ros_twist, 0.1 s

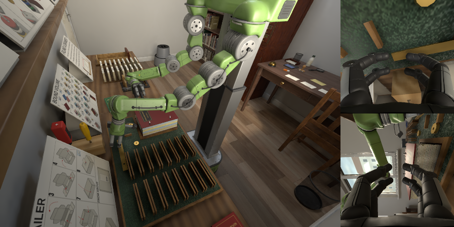R 479 -47 140, 0 100 0, 0 0 -100, 21, tips 18 -18 146, 18 18 146, -18 19 147, -18 -18 147. L 676 137 24, 22 -5 -97, 30 96 1, 31, tips 18 24 131, 18 -23 131, -18 -23 131, -18 24 130. Base. Camera 655 717 695, -33 -67 -66, -91 40 5

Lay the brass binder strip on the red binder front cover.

right_twist: {linear: {x: 0.000, y: 0.000, z: 0.000}, angular: {x: 0.00, y: 0.00, z: 0.00}}
right_gripper: {position: 0.021}
right_thumb: {thumb_x: 0.000, thumb_y: 0.000, thumb_z: 0.000}
right_index: {index_x: 0.000, index_y: 0.000, index_z: 0.000}
right_middle: {middle_x: 0.000, middle_y: 0.000, middle_z: 0.000}
right_ring: {ring_x: 0.000, ring_y: 0.000, ring_z: 0.000}
left_twist: {linear: {x: -0.016, y: -0.051, z: 0.005}, angular: {x: 0.00, y: 0.00, z: 0.00}}
left_gripper: {position: 0.031}
left_thumb: {thumb_x: 0.000, thumb_y: 0.000, thumb_z: 0.000}
left_index: {index_x: 0.000, index_y: 0.000, index_z: 0.000}
left_middle: {middle_x: 0.000, middle_y: 0.000, middle_z: 0.000}
left_ring: {ring_x: 0.000, ring_y: 0.000, ring_z: 0.000}
cmd_vel: {linear: {x: 0.000, y: 0.000}, angular: {z: 0.00}}
